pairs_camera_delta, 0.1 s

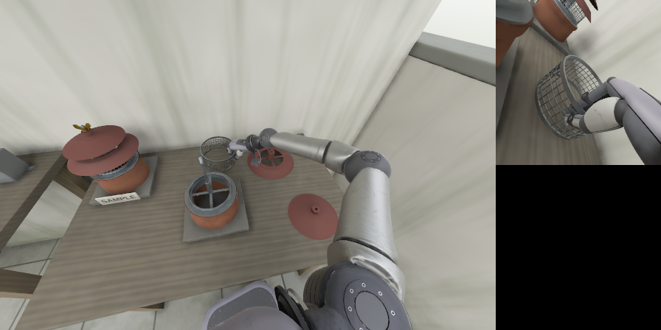R -65 -31 704, -27 55 79, -89 -46 2, 0, tips 13 32 105, 18 43 106, 3 43 104, -11 44 102. Base. Camera 584, 0 -66 -75

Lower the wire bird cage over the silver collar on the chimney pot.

position x=+0 y=-31 z=-48 rotation rx=-0.1 ry=-2.5 rz=-2.8 thumb thumb_x=+2 thumb_y=+19 thumb_z=-7 index index_x=-1 index_y=-11 index_z=-5 middle middle_x=+0 middle_y=-1 middle_z=-1 ring ring_x=+0 ring_y=-3 ring_z=-1 | base forward=+0 left=+0 turn_left=+0.0
